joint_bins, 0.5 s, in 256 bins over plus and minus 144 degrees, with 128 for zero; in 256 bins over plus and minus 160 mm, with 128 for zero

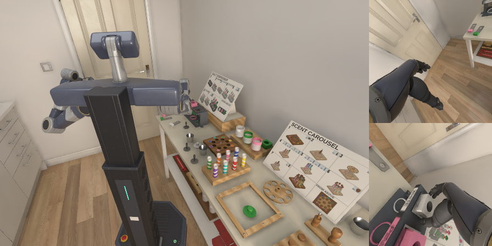R joints 7 65 -16 37 11 -56 -33, 772 -242 155, 21 -38 -90, 88 47 1, 66, tips 15 5 124, 24 86 125, 7 87 125, -10 42 58, -22 41 54. L joints -95 -66 142 122 77 -111 16, 352 368 325, 0 0 -100, -100 0 0, 96, tips 15 12 123, 21 -106 124, 4 -106 125, -13 -107 122, -28 -104 102. Torso joints 602. Base. Camera -736 -350 803, 86 8 -51, 8 -100 -4

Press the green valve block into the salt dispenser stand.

129 128 128 130 128 125 128 168 129 129 128 128 128 128 128 126 128 128 127 132 128 128 131 128 128 128 128 128 128 128 255 128 128 128 128 128 128 128 128 128 128 128 128 128 128 128 128 128 128 128
